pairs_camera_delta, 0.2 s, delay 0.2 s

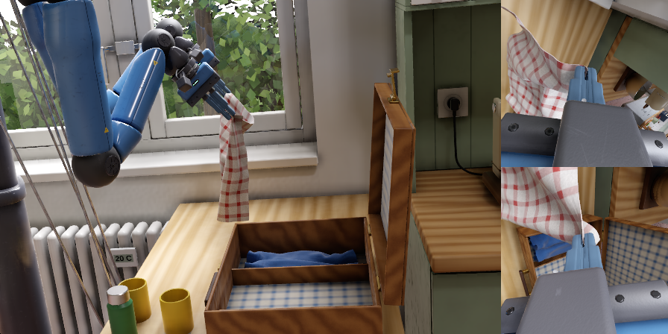R -52 -128 1520, 70 66 27, 70 -70 -11, 2. L -70 -207 1791, 67 70 22, 73 -67 -10, 2. Base. Camera 659, -10 -95 -28

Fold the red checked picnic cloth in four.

R: position x=+28 y=-18 z=-16 rotation rx=+1.0 ry=+8.1 rz=-1.9 grip=+2 | L: position x=+56 y=-22 z=-14 rotation rx=+2.1 ry=+6.8 rz=-2.3 grip=-2 | base forward=+0 left=+0 turn_left=+0.0
